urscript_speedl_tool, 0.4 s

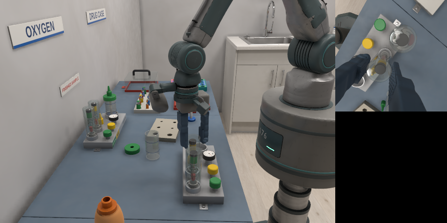R 47 397 694, 1 100 -1, -96 1 -29, 42. Base. Camera 549, -1 40 92, 100 2 0

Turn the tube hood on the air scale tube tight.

speedl(in_tool([-0.039, -0.016, 0.001, 0.00, 0.01, 2.12]), a=5)
rq_move(144)
set_base([0.000, 0.000, 0.000])
